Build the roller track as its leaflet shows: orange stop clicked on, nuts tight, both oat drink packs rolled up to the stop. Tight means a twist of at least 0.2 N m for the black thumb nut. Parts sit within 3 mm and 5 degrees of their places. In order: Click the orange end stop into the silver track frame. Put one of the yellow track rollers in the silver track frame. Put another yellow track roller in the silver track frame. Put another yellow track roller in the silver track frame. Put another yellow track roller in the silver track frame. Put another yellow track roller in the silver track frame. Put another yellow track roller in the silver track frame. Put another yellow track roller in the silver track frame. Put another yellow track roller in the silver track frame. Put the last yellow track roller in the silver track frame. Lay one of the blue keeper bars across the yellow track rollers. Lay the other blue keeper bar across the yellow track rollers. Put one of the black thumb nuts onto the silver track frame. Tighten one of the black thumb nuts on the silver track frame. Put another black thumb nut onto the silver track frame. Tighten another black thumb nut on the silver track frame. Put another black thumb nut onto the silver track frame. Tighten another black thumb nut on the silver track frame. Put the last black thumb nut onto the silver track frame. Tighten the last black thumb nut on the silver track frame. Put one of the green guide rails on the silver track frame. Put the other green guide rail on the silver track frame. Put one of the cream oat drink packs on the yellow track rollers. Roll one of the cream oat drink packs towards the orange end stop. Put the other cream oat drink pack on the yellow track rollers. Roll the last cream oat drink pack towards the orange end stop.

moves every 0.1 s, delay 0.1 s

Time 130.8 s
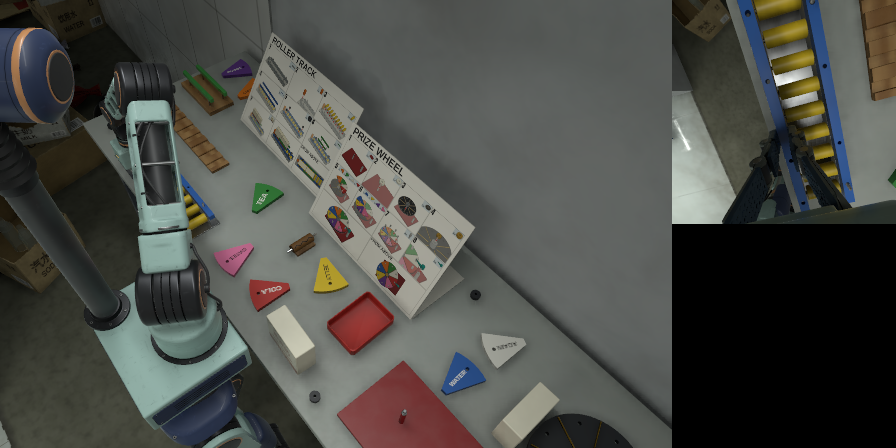C554 R373786491500600500580500561015e412657439

R500508500
R500499500
R500490500
R500483500
R500487500
R500496500
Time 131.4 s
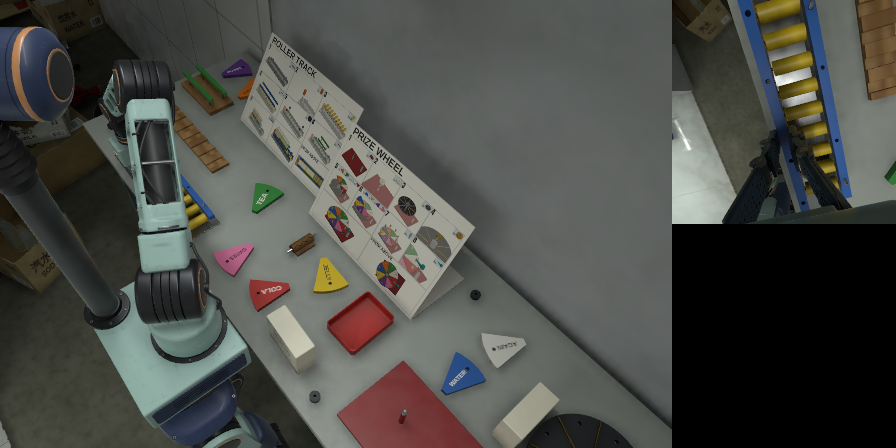C554 R373782491500600501579500561015e413654436

hold
hold
R500503500
R500506500
R500508500
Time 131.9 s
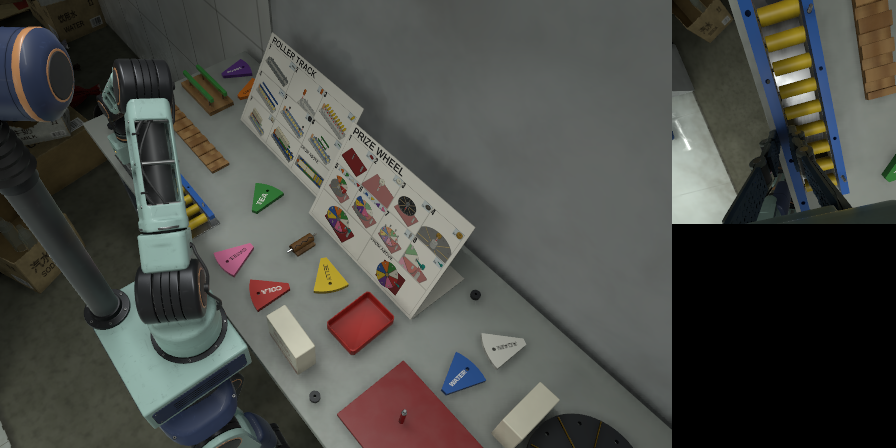C554 R373783491500600500579500561015e413655437

R500507500
R500504500
hold
hold
R500505500
